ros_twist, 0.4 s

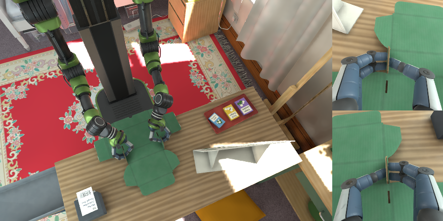R 644 -128 935, 67 1 -75, 0 -100 0, 0, tips 0 -7 128, 12 7 130, -12 7 130. L 644 83 936, 67 0 -74, 0 -100 0, 0, tips 0 8 128, 12 -7 130, -12 -7 130. Base. Camera 1015 -72 2198, -38 18 -91, 39 92 1

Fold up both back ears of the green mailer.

right_twist: {linear: {x: -0.027, y: 0.023, z: -0.073}, angular: {x: 0.00, y: -0.01, z: -0.02}}
right_gripper: {position: 0.000}
right_thumb: {thumb_x: 0.000, thumb_y: 0.000, thumb_z: 0.000}
right_index: {index_x: 0.000, index_y: 0.000, index_z: 0.000}
right_middle: {middle_x: 0.000, middle_y: 0.000, middle_z: 0.000}
left_twist: {linear: {x: -0.025, y: 0.020, z: -0.077}, angular: {x: 0.00, y: 0.01, z: -0.02}}
left_gripper: {position: 0.000}
left_thumb: {thumb_x: 0.000, thumb_y: 0.000, thumb_z: 0.000}
left_index: {index_x: 0.000, index_y: 0.003, index_z: 0.000}
left_middle: {middle_x: 0.000, middle_y: 0.005, middle_z: -0.003}
cmd_vel: {linear: {x: 0.000, y: 0.000}, angular: {z: 0.000}}
